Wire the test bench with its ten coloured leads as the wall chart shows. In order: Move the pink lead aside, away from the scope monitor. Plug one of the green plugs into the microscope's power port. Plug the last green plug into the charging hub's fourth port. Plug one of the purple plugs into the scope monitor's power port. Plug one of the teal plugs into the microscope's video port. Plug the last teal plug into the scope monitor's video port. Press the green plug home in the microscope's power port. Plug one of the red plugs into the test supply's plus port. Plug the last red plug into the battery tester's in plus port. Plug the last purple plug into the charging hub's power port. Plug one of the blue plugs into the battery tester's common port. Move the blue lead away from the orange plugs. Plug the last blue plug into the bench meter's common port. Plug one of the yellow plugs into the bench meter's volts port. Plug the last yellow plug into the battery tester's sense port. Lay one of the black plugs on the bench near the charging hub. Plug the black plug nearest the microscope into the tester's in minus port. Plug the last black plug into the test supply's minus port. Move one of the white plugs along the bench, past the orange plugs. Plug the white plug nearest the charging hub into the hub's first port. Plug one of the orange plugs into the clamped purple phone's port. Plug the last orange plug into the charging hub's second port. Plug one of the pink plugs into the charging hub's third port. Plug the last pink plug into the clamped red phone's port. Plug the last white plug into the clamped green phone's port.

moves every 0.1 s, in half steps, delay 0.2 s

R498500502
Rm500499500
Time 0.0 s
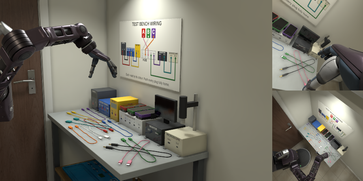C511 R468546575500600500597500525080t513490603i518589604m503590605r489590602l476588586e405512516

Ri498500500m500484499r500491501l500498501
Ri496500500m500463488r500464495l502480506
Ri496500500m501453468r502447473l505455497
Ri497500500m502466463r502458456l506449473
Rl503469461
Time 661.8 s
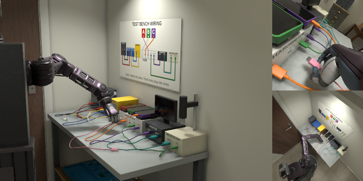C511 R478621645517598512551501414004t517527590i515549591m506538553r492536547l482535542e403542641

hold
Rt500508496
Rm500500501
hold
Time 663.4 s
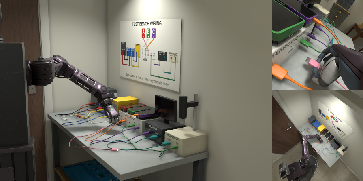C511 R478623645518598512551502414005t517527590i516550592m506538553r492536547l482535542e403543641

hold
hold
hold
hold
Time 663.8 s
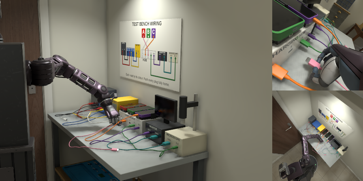C511 R478623645518598512551502414005t517527590i516550592m506538553r492536547l482535542e403543641

hold
hold
hold
hold
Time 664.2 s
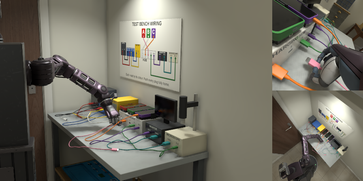C511 R478623645518598512551502414005t517527590i516550592m506538553r492536547l482535542e403543641

hold
hold
hold
hold
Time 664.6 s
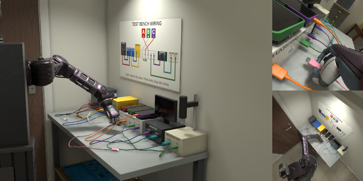C511 R478623645518598512551502414005t517527590i516550592m506538553r492536547l482535542e403543641

hold
hold
hold
hold
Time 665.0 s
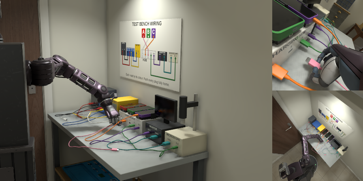C511 R478623645518598512551502414005t517527590i516550592m506538553r492536547l482535542e403543641

R518500509498500498500
R534504519494500499500
R538504520494500499500
R531502517t500508497i500491495
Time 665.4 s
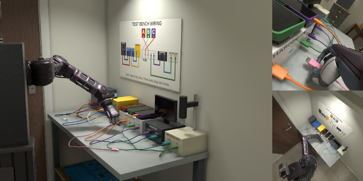C511 R479623645518598512551501414005t517527590i516550592m506538553r492536547l482535542e404544641

R522500512
R515498508
R511498506
R509498505
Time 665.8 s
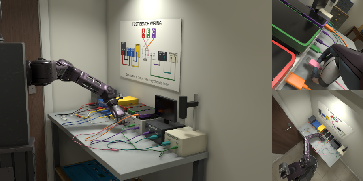C511 R486624649518598509551498414005t516527590i515550592m506538553r492536546l482535542e411548641

hold
Rt501509496i502490494
Rt501511495i502489493
Rt501513494i503487492
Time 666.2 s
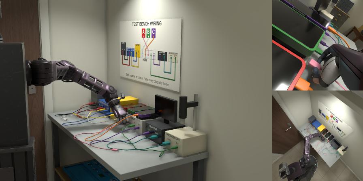C511 R488624650518598509551498414005t516527590i515550592m506538553r492536546l482535542e413549641

Rt501515492i503485490
Rt503521488i505481486
Rt503523486i505479484
R502498502500502500500t503524485i505478483
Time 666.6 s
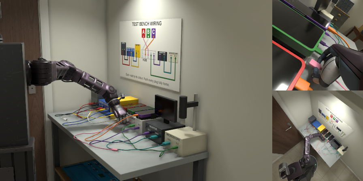C511 R488624650518598509551498414004t516527590i515550591m506538553r492536547l482535542e413549641

R504498501500506500500
R507498503500508500500
R509498505500510500500
R509498505500508500500
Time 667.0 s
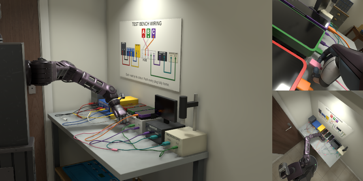C511 R488624651518598508550498413003t515528590i515550591m506538553r492536546l482535542e414550640

R509498503
hold
hold
hold
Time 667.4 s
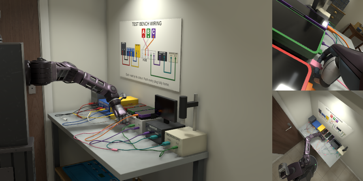C511 R488624651518598507545498411003t514528590i515550591m506538553r492536546l482535542e416551640

R502498500500496498500
R495498497500492498500
R491498495500488500500
R487498494500488500500
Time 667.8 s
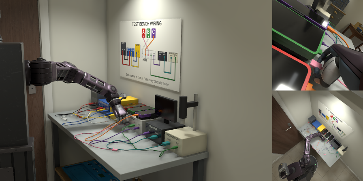C511 R489624651519598507545498411003t513528590i515550591m506538553r492536546l482535542e416551640

Rt504521487i505479485
Rt503517491i504482489m500500499
Rt503512494i503486492r500501499l500501499
Rt502511495i503488494
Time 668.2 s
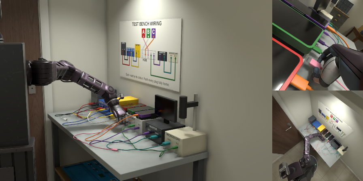C511 R487624650519598508551497414003t515528590i515550591m506538553r492536546l482535542e412549641

Rt501511495l500500501
Rr500500501l500499501
hold
R500498498501496504500
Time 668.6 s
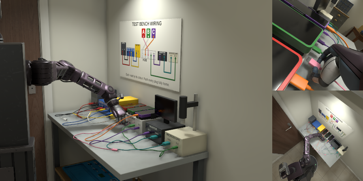C511 R487624650519598508551497414004t517527590i515550592m506538552r492537546l481536542e412549641

R500498500499490508500
R502498500499490508500
R502498500501494504500
R504498499
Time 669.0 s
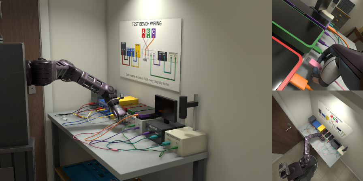C511 R487624650517598508553498415004t517527590i515550592m506538552r492537547l481535542e413548641

R504498501
R504498501
hold
Rt501513494i503487492m500500501
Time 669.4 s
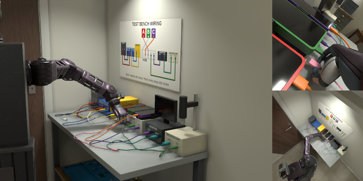C511 R488624651514599509556500417004t517527590i515550592m506538552r492537547l481535542e414547641

Rt501515492i503485490
Rt501517490i504483488
Rt502521488i505480486
R502498502500504500500t502523486i505478483
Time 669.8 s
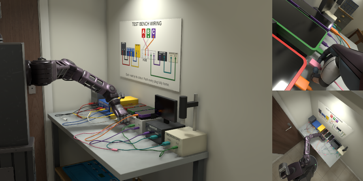C511 R488624651514599509556500417004t516527590i515550592m506538552r492537547l481535542e414547641

R504498501500510500500t503523485
R507500503500512500500t503523485
R509500503500510500500
hold
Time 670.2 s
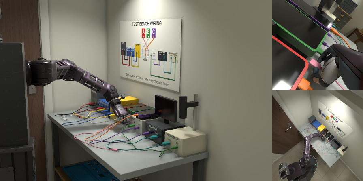C511 R488624651514599508554500416003t515528590i515549591m506538553r492537547l481535542e415548640

hold
hold
R505498503500506500500
R505498505500510500500
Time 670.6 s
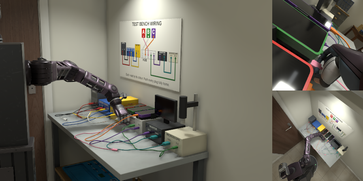C511 R489624651514599508550500413003t514528590i515550591m506538553r492537547l481535542e417549640

R507498503500510500500
R508500501
R507500503
R505498505502502500500
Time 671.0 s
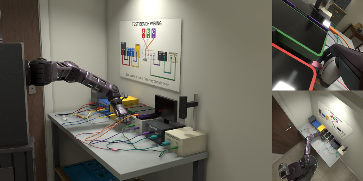C511 R489624651514599507545499411003t513528590i515550591m506538553r492537547l481535542e419550640

R507498503500504500500
hold
R507500503
R505500505
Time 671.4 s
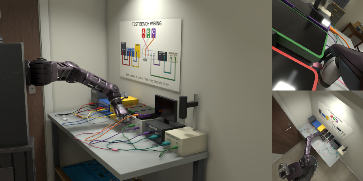C511 R489624652514599507543500410003t512528590i515550591m506538553r492537547l481535542e420551640

R507498505
R509498503
R509500505
R507500507t508523485
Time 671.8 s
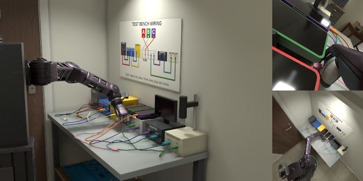C511 R489624652514599506543499410003t512528590i515550591m506538553r492537547l481535542e420551639

R507500507
R507500503
R504498501
R505498503
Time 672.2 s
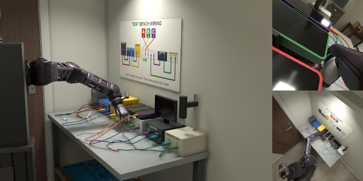C511 R490624652514599506543499410003t513528590i515550591m506538553r492537547l481535542e421551639

R507498503
hold
R509498503
hold
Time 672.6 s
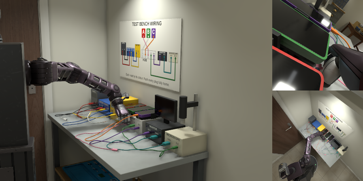C511 R490624652514599506543499410003t513528590i515550591m506538553r492537547l481535542e421551639

R507498503
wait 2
R502498502502490500500
R500500498500480500500t507518490i504482489
R500500498500482500500t502507497i501493497
Rt499499500i500501500
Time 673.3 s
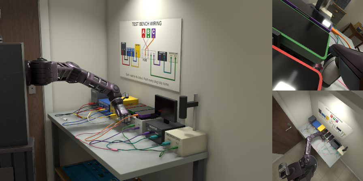C511 R490624652514599507547500411003t513528590i515550591m506538553r492537547l481535542e420551639

Rt498497500i500503500
R500500500t499496500i500504500
Rt500494501i499506499m500499504r500498502l501499503
Rt501496500i499505500m500498506r500497504l500499502
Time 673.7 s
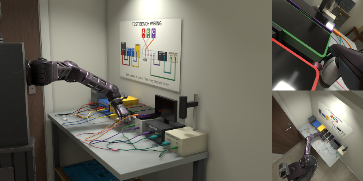C511 R490624652514599508551500414007t513525590i515552592m506538553r492537547l481535542e418550640

Rt501496500m500499506r500499504l501499505
R496496499t502497500m500500505r500499503l500499503
R494486499m500500504
R491472497t502497501r500500502l500500501
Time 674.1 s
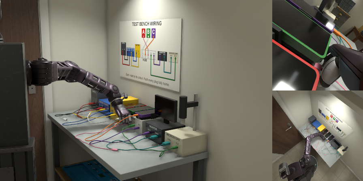C511 R491624652514599508551500414012t513522590i514558592m506536559r492535551l482534546e418550640

R482462491r500500502l501500501
R472456480500498500500t500501500l501500501
R459450472500496500500t499502500r500500502l500500501
R448444466500494500500l500500502
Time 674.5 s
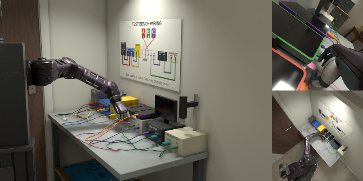C511 R488618651514599508552500414015t515519591i514558592m506536562r492534553l482533548e415545641

R443444465498492500500
R448450468498494500500r500500501
R468470479
R488488490
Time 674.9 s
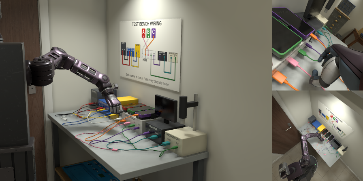C511 R478608645513599509556500417013t514521591i514558592m506536562r492534555l482533550e403533641

hold
R500500498500500500500
hold
hold
